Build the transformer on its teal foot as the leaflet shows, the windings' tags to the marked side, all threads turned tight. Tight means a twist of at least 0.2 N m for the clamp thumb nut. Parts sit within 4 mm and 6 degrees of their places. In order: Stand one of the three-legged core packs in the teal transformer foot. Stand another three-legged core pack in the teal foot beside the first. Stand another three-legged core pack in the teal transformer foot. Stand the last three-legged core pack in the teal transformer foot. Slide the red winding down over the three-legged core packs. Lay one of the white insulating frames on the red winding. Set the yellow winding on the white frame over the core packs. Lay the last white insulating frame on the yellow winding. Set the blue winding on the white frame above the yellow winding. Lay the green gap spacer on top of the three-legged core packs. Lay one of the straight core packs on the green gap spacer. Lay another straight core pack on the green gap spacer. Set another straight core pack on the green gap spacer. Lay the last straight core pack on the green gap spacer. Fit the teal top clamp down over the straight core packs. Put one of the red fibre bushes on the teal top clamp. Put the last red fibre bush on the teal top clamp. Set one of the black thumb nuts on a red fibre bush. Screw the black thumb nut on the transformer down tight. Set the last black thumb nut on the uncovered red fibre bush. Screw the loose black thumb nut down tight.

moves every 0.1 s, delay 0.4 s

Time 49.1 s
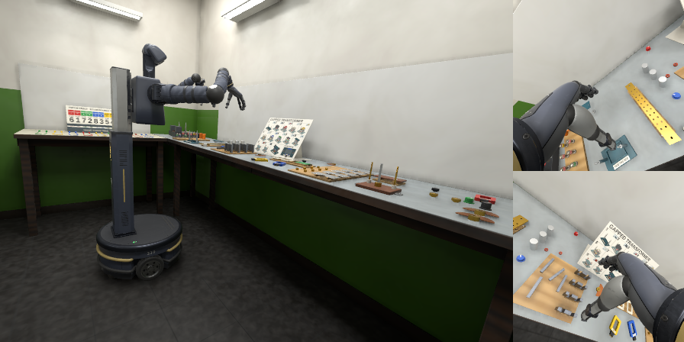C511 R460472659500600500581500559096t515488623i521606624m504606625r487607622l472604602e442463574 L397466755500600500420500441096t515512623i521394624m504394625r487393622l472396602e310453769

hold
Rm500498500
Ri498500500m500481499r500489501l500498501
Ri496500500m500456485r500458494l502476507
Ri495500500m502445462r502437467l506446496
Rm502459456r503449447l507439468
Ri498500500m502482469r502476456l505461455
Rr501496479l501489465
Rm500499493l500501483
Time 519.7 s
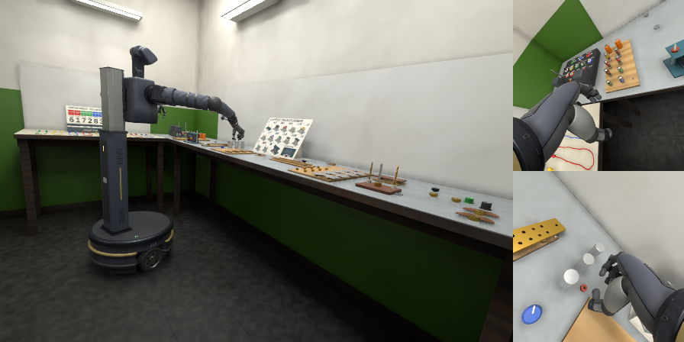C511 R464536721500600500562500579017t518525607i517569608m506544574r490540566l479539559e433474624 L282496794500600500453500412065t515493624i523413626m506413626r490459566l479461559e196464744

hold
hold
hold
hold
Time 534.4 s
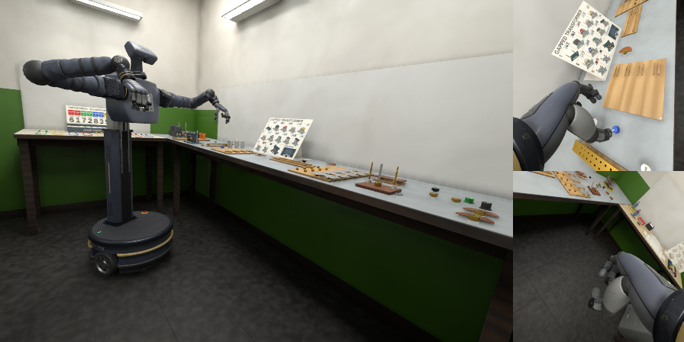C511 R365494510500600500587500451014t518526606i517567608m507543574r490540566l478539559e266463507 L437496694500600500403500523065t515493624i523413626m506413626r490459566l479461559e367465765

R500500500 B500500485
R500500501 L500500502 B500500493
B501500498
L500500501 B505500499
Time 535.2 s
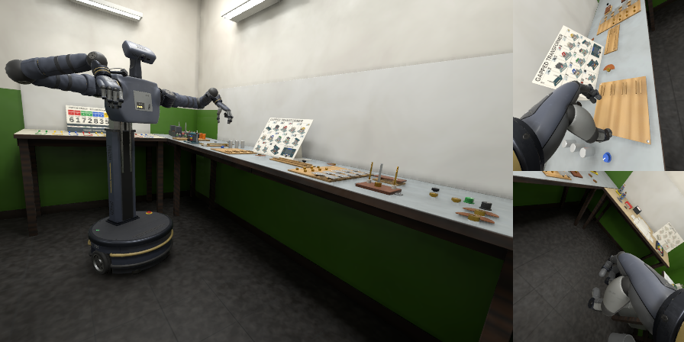C511 R350494504500600500582500442014t518526606i517567608m507543574r490540566l478539559e252463510 L441496679500600500406500533065t515493624i523413626m506413626r490459566l479461559e380464756

B531500490
B536500488
B541499487
B545499485
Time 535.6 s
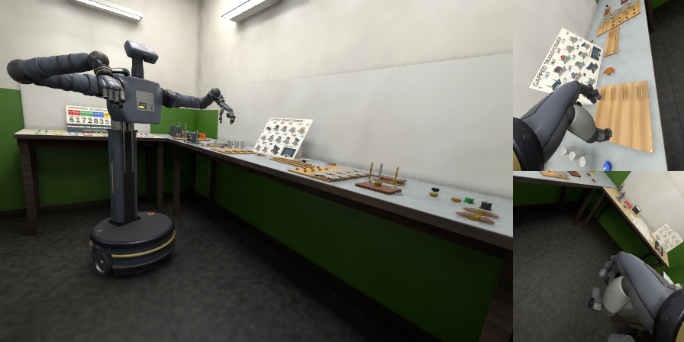C511 R355494500500600500581500441014t518526606i517567608m507543574r490540566l478539559e257463507 L448496673500600500406500535065t515493624i523413626m506413626r490459566l479461559e390464751

B549499485
B553499485
B556499484
B560499482
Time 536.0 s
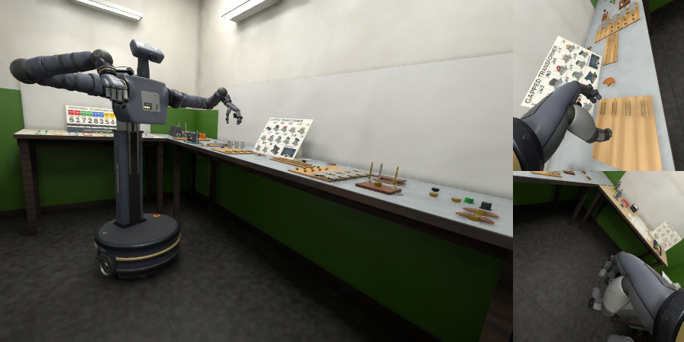C511 R364493490500600500578500438014t518526606i517567608m507543574r490540566l478539559e267463500 L464496660500600500408501538065t515493624i523413626m506413626r490459566l479461559e409464739

B563499481
B566499480
B568499479
L500500499 B570498478
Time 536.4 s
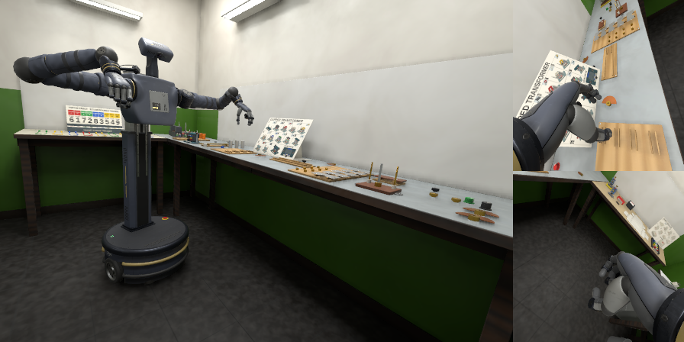C511 R377494476500600500575500434014t518526606i517567608m507543574r490540566l478539559e281463490 L484496640500600500410500543065t515493624i523413626m506413626r490459566l479461559e434464721

B572498477
R499500499 B574498478
B575499479
B575498477
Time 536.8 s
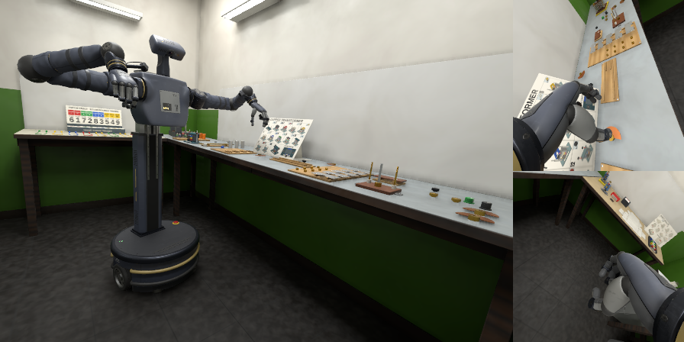C511 R391494457500600500571500430014t518526606i517567608m507543574r490540566l478539559e296463477 L509496615500600500412500548065t515493624i523413626m506413626r490459566l479461559e465464698

B575498476
B576498476
B575499479
B574498478
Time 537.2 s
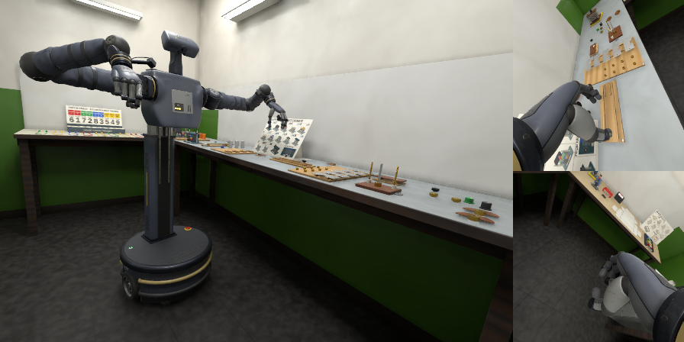C511 R406494435500600500566500425014t518526606i517567608m507543574r490540566l478539559e313463462 L534496584500600500416500554065t515493624i523413626m506413626r490459566l479461559e496464671

B573498477
B572498478
B570499480
B567499480
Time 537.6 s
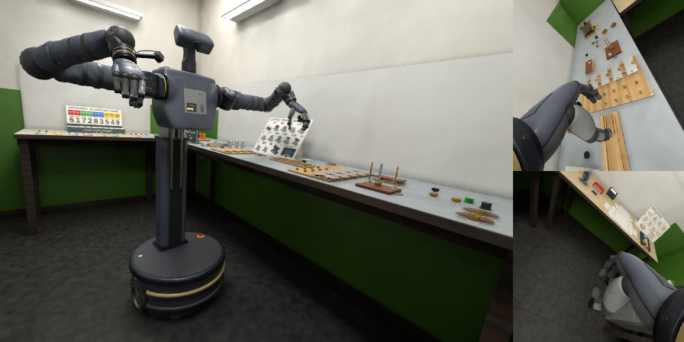C511 R420494409500600500560500420014t518526606i517567608m507543574r490540566l478539559e328463445 L560496547500600500420500561065t515493624i523413626m506413626r490459566l479461559e525464640

B565499480
B562499480
B559499482
R500500500 B555499483
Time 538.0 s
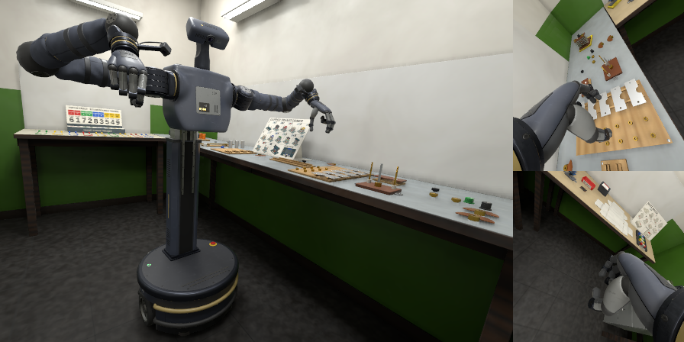C511 R430494389500600500555500417014t518526606i517567608m507543574r490540566l478539559e342463429 L578496519500600500424500565065t515493624i523413626m506413626r490459566l479461559e551464611

B551499484
B547499485
B543499487
B539499489
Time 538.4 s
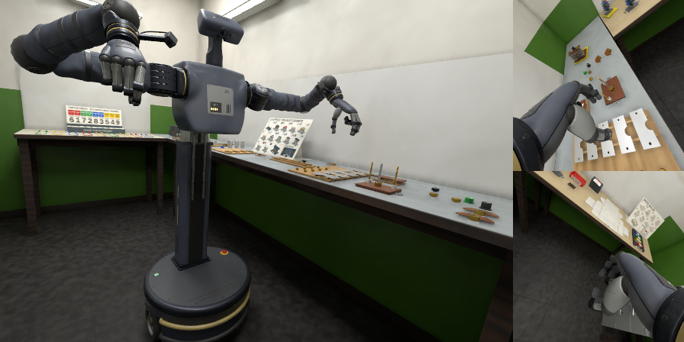C511 R438494369500600500550500414014t518526606i517567608m507543574r490540566l478539559e352463414 L593496490500600500428500569065t515493624i523413626m506413626r490459566l479461559e571464584

B534499491
B529499492
B524500494
L499499502500500500500 B519500496
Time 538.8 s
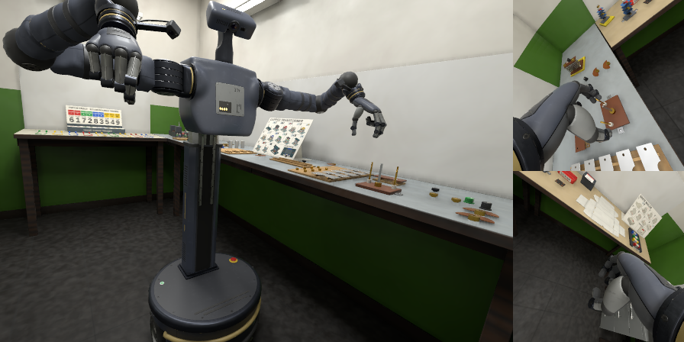C511 R443494353500600500547500411014t518526606i517567608m506543574r490540566l478539559e359463403 L604496468500600500431500572065t515493624i523413626m506413626r490459566l479461559e585464563

B514500496
B508500495
hold
hold
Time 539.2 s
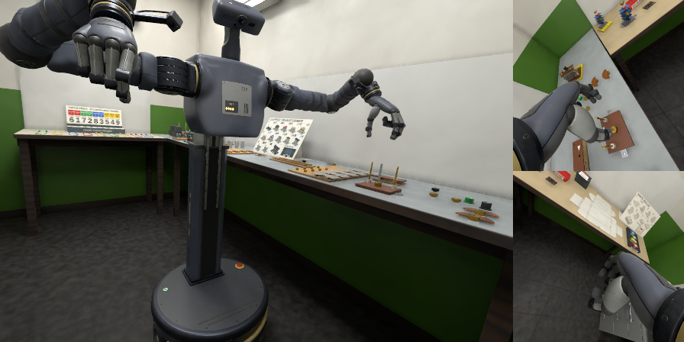C511 R447494343500600500545500410014t518526606i517567608m507543574r490540566l478539559e363463396 L610497454500600500433500574065t515493624i523413626m506413626r490459566l479461559e592464552

hold
hold
L501501499
hold
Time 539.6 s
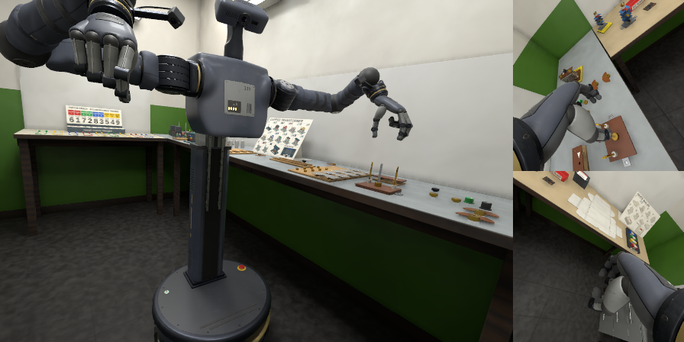C511 R448494342500600500544500410014t518526606i517567608m507543574r490540566l478539559e364463395 L611496452500600500433500574065t515493624i523413626m506413626r490459566l479461559e594464550

hold
hold
L506500502500498500500t500491500i500507500m500508500
L513500505500496500500t500488500i500511500m500512500
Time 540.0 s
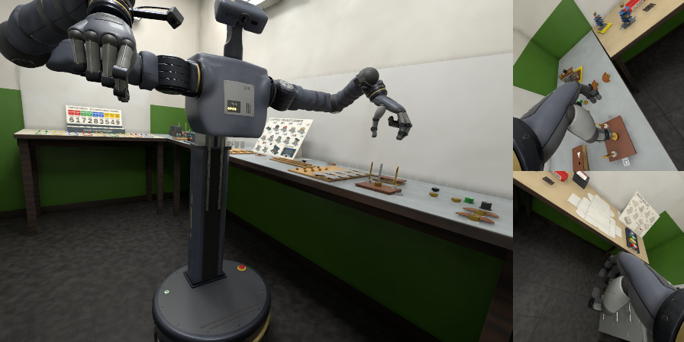C511 R447494342500600500544500410014t518526606i517567608m507543574r490540566l478539559e364463395 L611496452500600500433500575065t515493624i523413626m506413626r490459566l479461559e594464550

L526500509500493500500t500488500i500511500m500511500
L537500513500490500500t500497500i500501500m500502499
L549500517500486500500t500493499i500503499m500503499r500500498l500499498
L558500521500484499500t500502500i500501500m500501500r500501500l500499500
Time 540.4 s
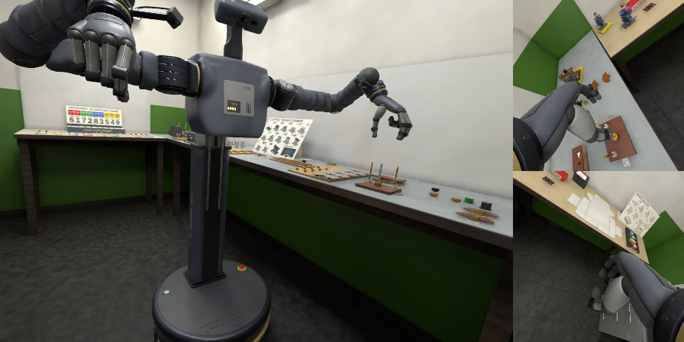C511 R447494342500600500544500410014t518526606i517567608m507543574r490540566l478539559e364463395 L613496453500600500431500573052t515487624i523419626m506420626r490459566l479461559e594464550

L562500522500483499500t500497500i500505500m500504500r500500499
L562500522500483499500t500501500i500502500m500501500r500500501l500500501
L562500521500482499500t500495500m500502500
L562500521500482499500t500501500m500499500
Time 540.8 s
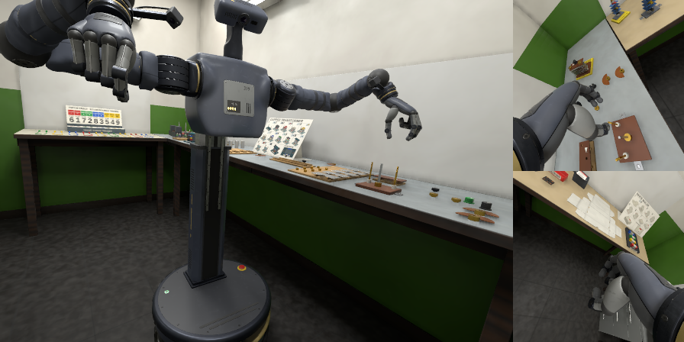C511 R447494342500600500544500410014t518526606i517567608m506543574r490540566l478539559e364463395 L630496458500600500421500561040t515480624i523424625m506425625r490459565l479461558e593463551

L561504521500483499500t500501500
L558512520500484499500
L548526516500486499500
L535540512500490498500
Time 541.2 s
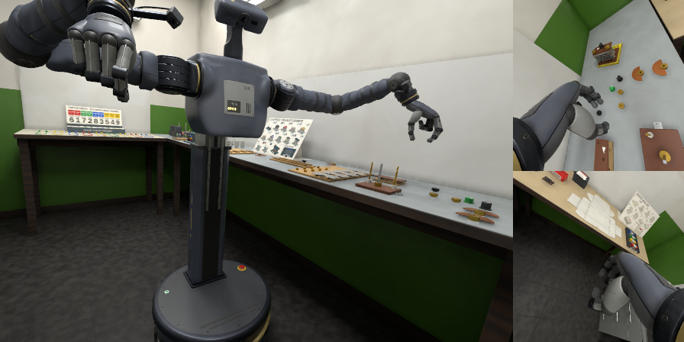C511 R447494342500600500544500410014t518526606i517567608m507543574r490540566l478539559e364463395 L657497467500600500408500538036t515478624i523427625m506427625r490460566l478461559e597468544

L519553507500494498500
L508560503e498509502
L502559500
L500551499
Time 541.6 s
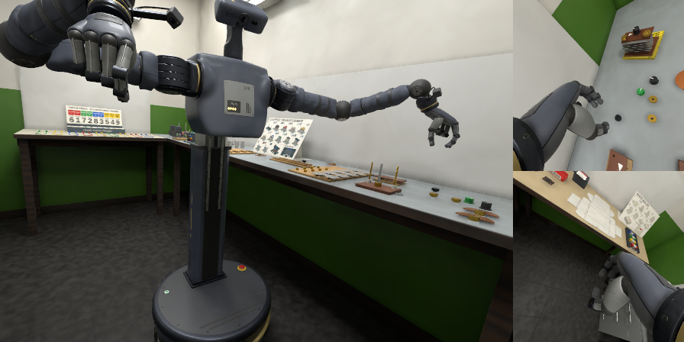C511 R447494342500600500544500410014t518526606i517567608m507543574r490540566l478539559e364463395 L681507475500600500401500516039t515480624i523427625m506426625r490460566l478461559e600475536

L499537499500500500500
L499522499
L500509500
hold
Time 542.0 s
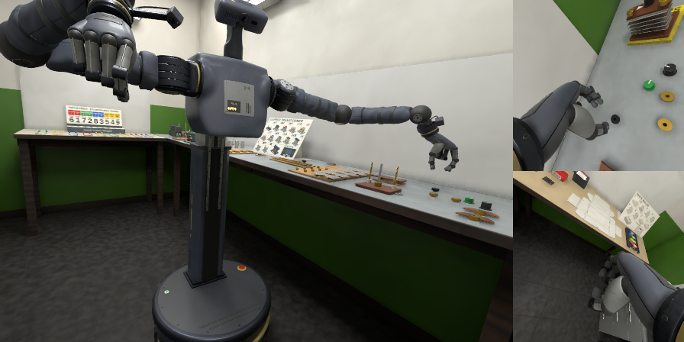C511 R447494342500600500544500410014t518526606i517567608m507543574r490540566l478539559e364463395 L683529476501600500401501514039t515480624i523427625m506426625r490460566l478461559e599480535

hold
hold
hold
hold
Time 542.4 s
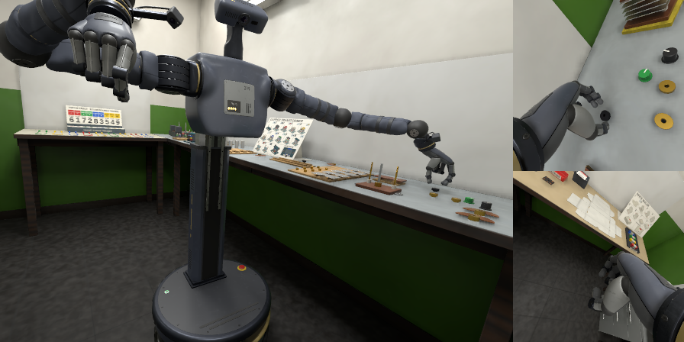C511 R447494342500600500544500410014t518526606i517567608m507543574r490540566l478539559e364463395 L683537476501600500401501514039t515480624i523427625m506426625r490460566l478461559e599482535

hold
L502506503
L503513505
L502518504
L501517502
L500510500
L500503500
